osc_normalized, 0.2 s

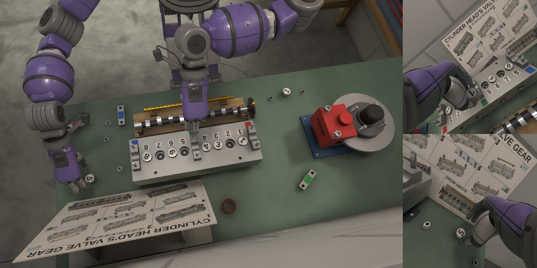R 609 -437 76, 0 0 -100, 100 0 0, 44, tips 15 18 124, 24 76 126, 6 76 125, -10 40 66. L 541 -102 193, 0 1 -100, -100 8 1, 22, tips 15 -28 124, 24 -65 125, 7 -64 125, -10 -42 56. Base. Camera 842 -148 868, -35 9 -93, 18 98 3

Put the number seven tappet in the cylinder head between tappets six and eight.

[0.000, 0.000, 0.000, 0.000, 0.000, 0.000, 0.08, 0.000, 0.000, 0.000, 0.000, 0.000, 0.000, 0.000, 0.000, 0.000, 0.000, 0.000, 0.000, 0.133, -0.247, -0.032, 0.004, 0.003, -0.062, 0.85, 0.000, 0.000, 0.000, 0.000, 0.000, 0.000, 0.000, 0.000, 0.000, 0.000, 0.000, 0.000, 0.000, 0.000, 0.000]
